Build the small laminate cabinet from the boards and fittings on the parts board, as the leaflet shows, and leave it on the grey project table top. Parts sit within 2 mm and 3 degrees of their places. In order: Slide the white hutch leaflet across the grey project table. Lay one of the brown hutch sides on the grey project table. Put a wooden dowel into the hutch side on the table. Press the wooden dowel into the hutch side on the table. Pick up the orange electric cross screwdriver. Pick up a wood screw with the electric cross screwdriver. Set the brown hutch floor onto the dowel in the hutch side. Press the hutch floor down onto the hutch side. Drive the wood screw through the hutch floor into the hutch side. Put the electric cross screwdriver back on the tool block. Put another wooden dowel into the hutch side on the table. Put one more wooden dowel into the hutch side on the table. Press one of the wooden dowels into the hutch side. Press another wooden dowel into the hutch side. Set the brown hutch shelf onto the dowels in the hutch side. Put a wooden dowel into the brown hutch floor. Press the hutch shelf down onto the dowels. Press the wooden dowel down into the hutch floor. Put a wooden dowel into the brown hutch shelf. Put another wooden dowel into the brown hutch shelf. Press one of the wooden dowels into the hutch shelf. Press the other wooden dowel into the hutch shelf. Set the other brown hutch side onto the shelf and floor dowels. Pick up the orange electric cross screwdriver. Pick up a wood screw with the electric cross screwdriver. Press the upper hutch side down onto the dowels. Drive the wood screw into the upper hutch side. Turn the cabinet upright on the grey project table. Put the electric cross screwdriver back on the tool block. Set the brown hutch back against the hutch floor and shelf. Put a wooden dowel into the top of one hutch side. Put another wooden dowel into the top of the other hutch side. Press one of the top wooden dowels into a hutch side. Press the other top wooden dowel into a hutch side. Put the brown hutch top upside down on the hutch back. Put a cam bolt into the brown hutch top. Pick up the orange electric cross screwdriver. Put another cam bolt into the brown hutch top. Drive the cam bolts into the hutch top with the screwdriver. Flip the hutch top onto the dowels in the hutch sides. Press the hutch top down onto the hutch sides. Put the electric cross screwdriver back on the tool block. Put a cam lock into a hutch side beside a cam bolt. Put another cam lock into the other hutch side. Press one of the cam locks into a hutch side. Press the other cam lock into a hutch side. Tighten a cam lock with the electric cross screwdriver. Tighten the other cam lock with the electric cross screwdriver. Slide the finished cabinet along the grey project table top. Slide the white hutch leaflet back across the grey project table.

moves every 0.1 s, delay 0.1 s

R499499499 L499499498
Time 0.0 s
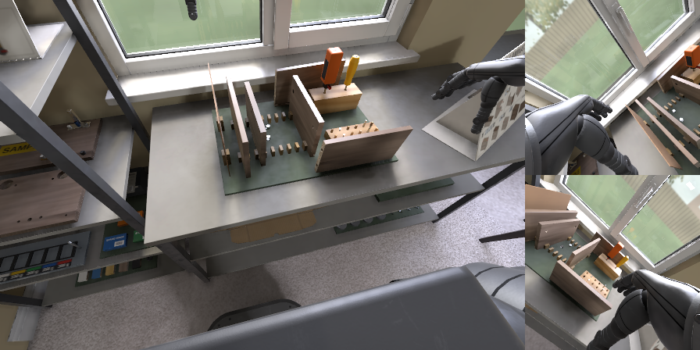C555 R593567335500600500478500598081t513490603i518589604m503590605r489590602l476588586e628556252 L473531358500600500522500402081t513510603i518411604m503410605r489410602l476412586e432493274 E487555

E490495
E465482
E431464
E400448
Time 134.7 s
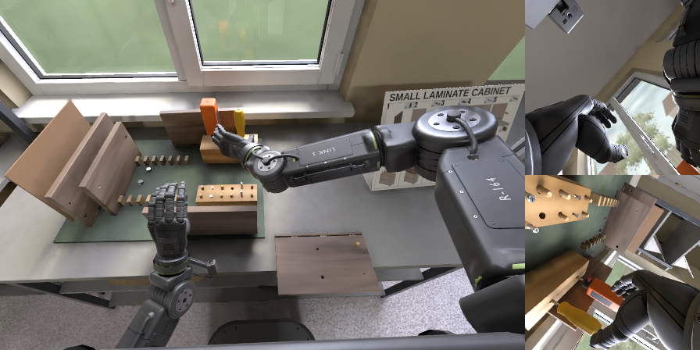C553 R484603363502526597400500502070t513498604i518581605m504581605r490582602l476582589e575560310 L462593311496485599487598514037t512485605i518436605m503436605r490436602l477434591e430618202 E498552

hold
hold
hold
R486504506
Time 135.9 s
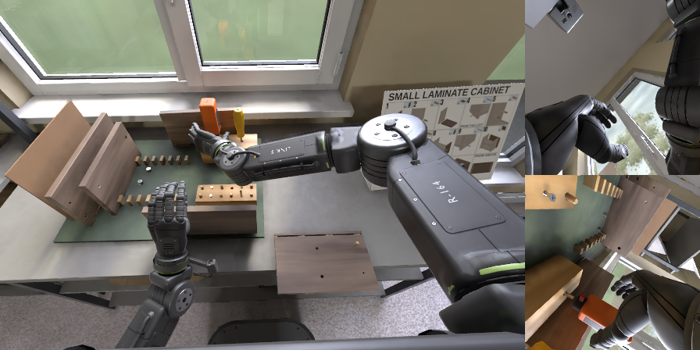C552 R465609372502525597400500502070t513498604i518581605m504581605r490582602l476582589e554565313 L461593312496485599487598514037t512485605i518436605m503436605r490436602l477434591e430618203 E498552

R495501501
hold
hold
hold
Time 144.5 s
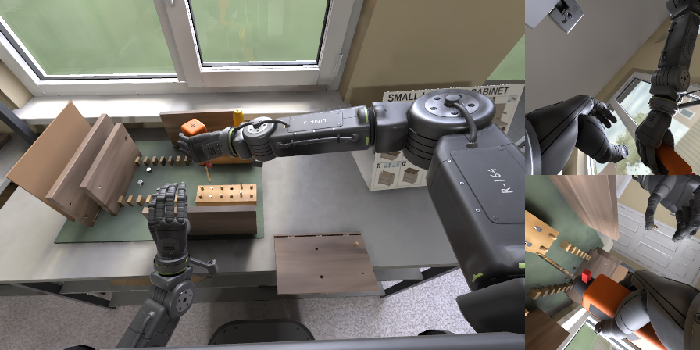C552 R459597350442532575423509436025t513511605i517555606m504543600r489541596l477548590e568554313 L461594312496485599487598514037t512485605i518436605m503436605r490436602l477434591e430618203 E498552

hold
hold
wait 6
R501501498
R501503498
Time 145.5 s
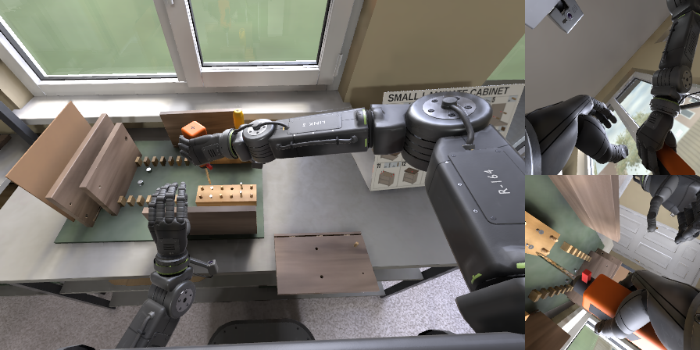C552 R459598350442533574424509436025t513511605i517555606m504543600r489541596l477548590e568555313 L461594312496485599487598514037t512485605i518436605m503436605r490436602l477434591e430618203 E498552

R501505498500500499500
R501505498
R501504498
R501504498
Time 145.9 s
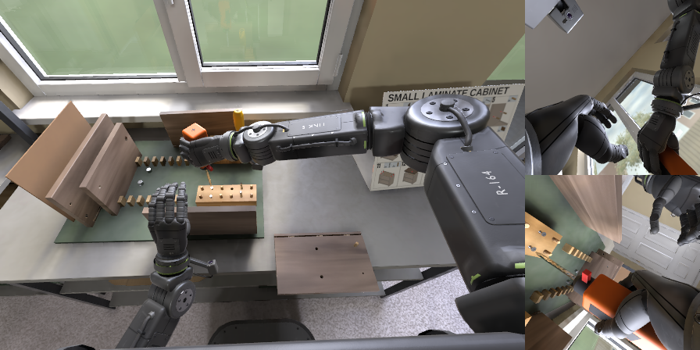C552 R459600350442533574424509436025t513511605i517555606m504543600r489541596l477548590e568556313 L461594312496485599487598514037t512485605i518436605m503436605r490436602l477434591e430618203 E498552

R501503499
R501503499
R501502499
hold
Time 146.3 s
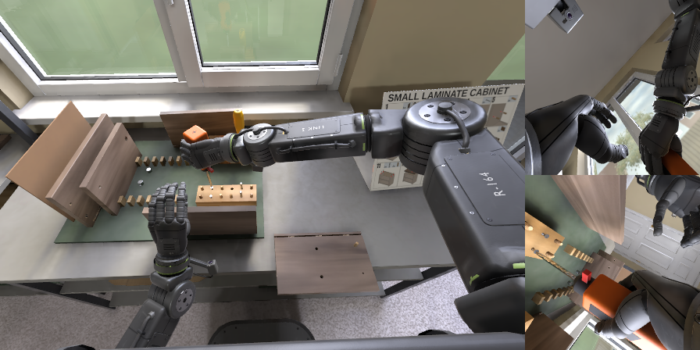C552 R459601350442533574424509436025t513511605i517555606m504543600r489541596l477548590e568557313 L461594312496485599487598514037t512485605i518436605m503436605r490436602l477434591e430618203 E498552

hold
hold
hold
R500496499
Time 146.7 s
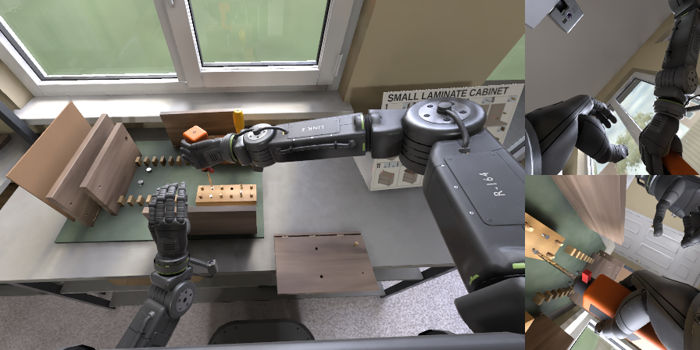C552 R459601350442533574424510436025t513511605i517555606m504543600r489541596l477548590e568557313 L461594312496485599487598514037t512485605i518436605m503436605r490436602l477434591e429618204 E498552

R500491499
R500485499
R501483498
R501483498
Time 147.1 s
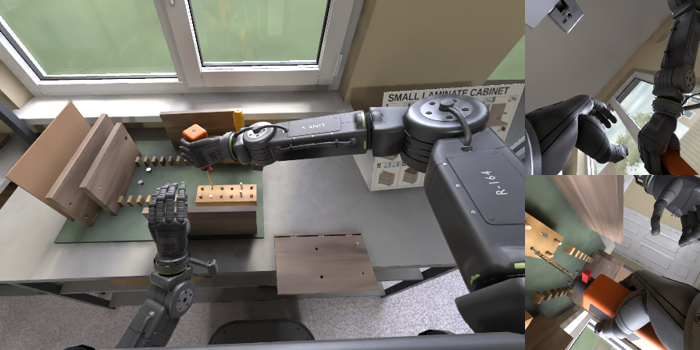C552 R459600350442533574424510436025t513511605i517555606m504543600r489541596l477548590e568556313 L461594312496485599487598514037t512485605i518436605m503436605r490436602l477434591e430618203 E498552

R501483499
R500482500
R500481499
R500482498
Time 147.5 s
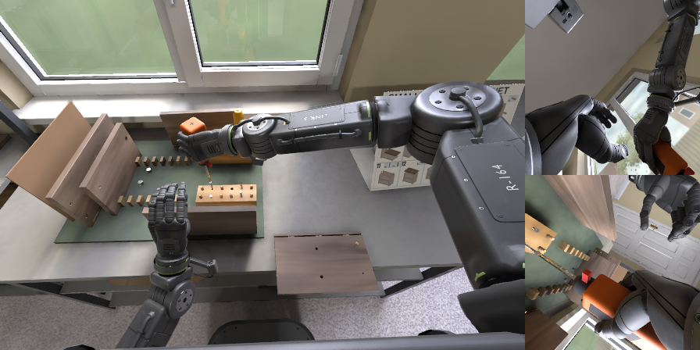C552 R459594350442533574424510436025t513511605i517555606m504543600r489541596l477548590e569551313 L461594312496485599487598514037t512485605i518436605m503436605r490436602l477434591e430618203 E498552

R501486498
R501491499
hold
hold
